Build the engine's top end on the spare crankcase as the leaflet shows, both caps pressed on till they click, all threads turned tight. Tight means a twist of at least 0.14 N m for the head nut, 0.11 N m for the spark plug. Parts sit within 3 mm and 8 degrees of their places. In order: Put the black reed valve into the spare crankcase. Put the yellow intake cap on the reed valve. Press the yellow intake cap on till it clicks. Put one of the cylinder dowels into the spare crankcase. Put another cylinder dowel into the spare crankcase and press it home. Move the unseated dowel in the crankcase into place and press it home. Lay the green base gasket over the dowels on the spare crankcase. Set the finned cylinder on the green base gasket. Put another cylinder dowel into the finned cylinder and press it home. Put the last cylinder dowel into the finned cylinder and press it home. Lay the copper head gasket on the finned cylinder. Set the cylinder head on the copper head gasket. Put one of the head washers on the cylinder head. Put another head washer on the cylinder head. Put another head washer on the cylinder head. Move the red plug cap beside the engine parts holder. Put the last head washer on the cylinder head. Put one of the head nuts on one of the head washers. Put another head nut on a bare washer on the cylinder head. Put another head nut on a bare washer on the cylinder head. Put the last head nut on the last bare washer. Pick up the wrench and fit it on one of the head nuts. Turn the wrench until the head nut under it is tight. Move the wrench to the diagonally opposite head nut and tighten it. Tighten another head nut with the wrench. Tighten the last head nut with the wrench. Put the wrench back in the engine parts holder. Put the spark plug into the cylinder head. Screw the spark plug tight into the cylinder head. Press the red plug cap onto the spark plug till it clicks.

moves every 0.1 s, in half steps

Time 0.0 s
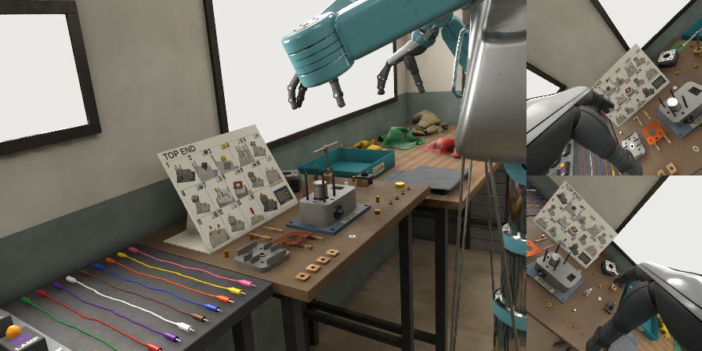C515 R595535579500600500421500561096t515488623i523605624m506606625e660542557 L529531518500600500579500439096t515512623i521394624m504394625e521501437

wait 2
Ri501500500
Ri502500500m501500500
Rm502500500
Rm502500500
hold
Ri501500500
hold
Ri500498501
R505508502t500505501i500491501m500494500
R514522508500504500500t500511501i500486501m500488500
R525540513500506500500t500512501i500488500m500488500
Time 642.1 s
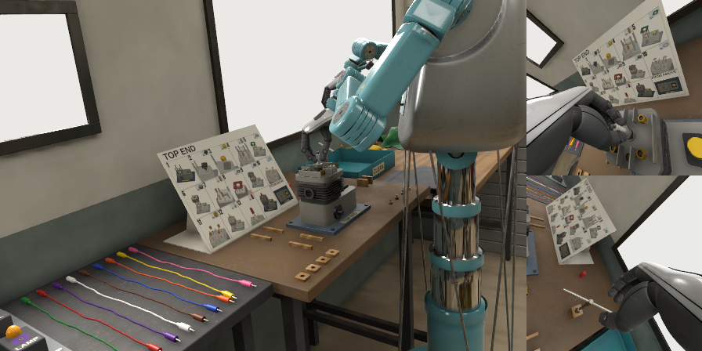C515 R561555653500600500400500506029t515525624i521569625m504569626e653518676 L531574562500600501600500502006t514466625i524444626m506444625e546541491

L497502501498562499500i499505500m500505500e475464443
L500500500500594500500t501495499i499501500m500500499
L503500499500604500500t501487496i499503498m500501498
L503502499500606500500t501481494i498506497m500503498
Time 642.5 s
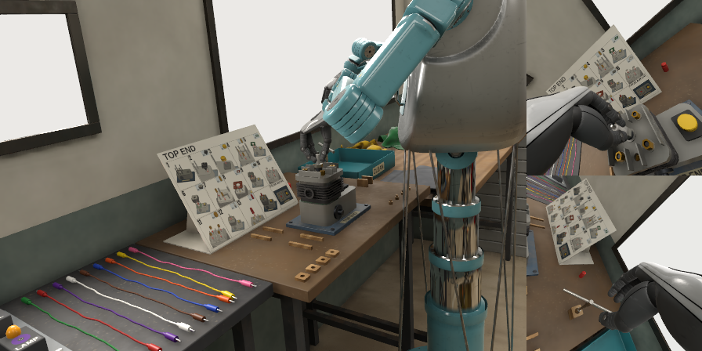C515 R561555653500600500400500506029t515525624i521569625m504569626e653518676 L530574562500600500590500457004t516466625i524446626m506447625e540532476

L500500500500606500500t500482494i498508496m500505498e471422432
L500500500501604498500t500484494i498509496m499506497
L500500500501602498500
L502500501501598498500
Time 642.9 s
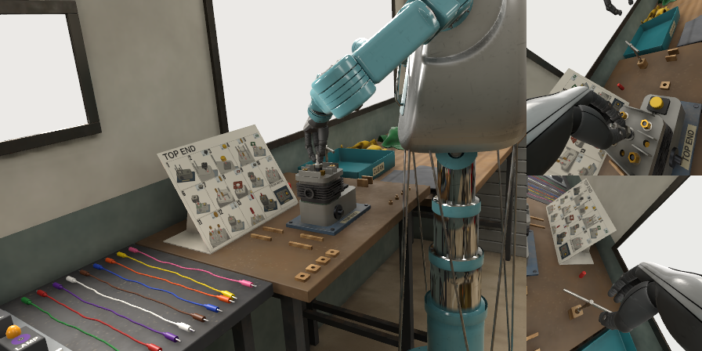C515 R561555653500600500400500506029t515525624i521569625m504569626e653518676 L531574561500600499528499404000t516462624i525447625m506447624e534517466

L499500502500592500500i497508497e461442518
L499500502500588500500
L499498502500590500500
L499498502500594500500
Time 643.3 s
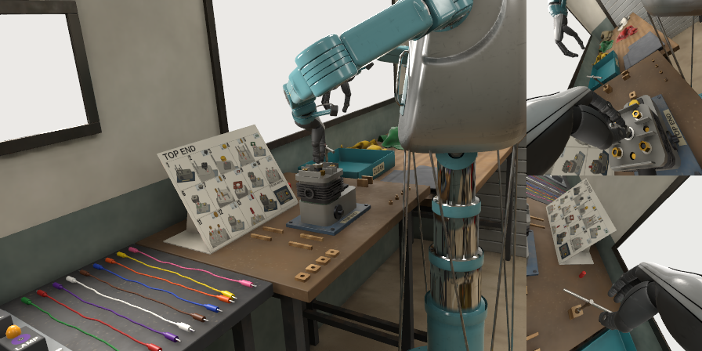C515 R561555653500600500400500506029t515525624i521569625m504569626e653518676 L531574561500600500464499407000t517462623i524446625m505447624e528508472

L499498502500600500500
L501498503500604500500
L501498503500606500500
L502498501500606500500
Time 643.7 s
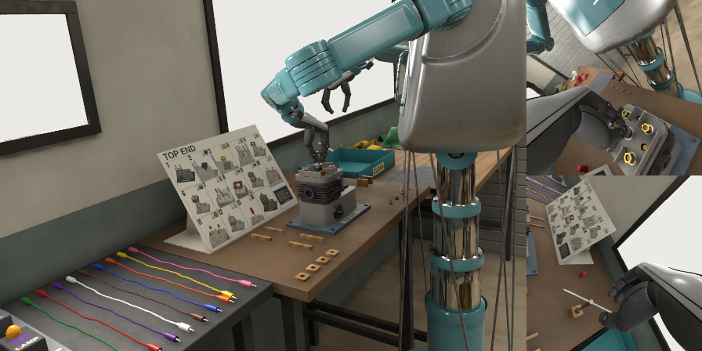C515 R561555653500600500400500506029t515525624i521569625m504569626e653518676 L530574562500600501411500455000t517462623i524446625m505447624e524510487

L502498501500606500500e488490597
L502498501497606501500
L502498501497606501500e497480595
L503498499497602501500
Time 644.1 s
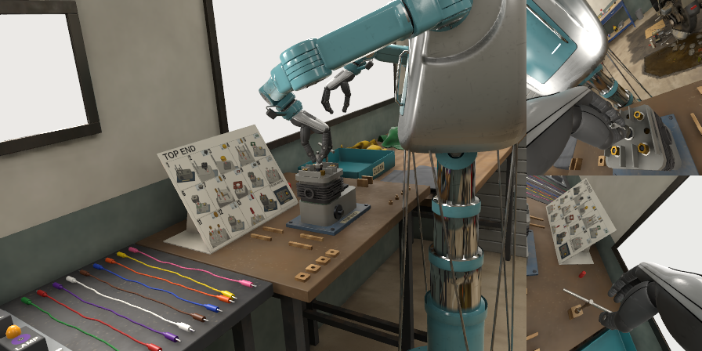C515 R561555653500600500400500506029t515525624i521569625m504569626e653518676 L530574562501600501404500528000t517462623i524446625m505448624e522507507

L503498499499572502500
L503498499499532502500
hold
L501498498497502501500
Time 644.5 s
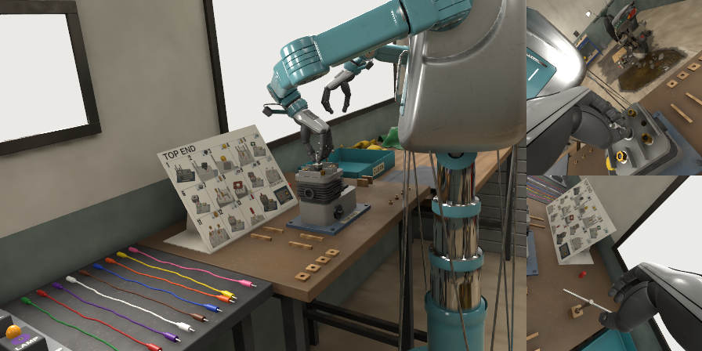C515 R561555653500600500400500506029t515525624i521569625m504569626e653518676 L530574562500600501417500556000t517462623i524446625m505448624e523506513

hold
hold
Lt499491497i499505498m500503499
L501498498500502500500t500498500i500501500m500501500
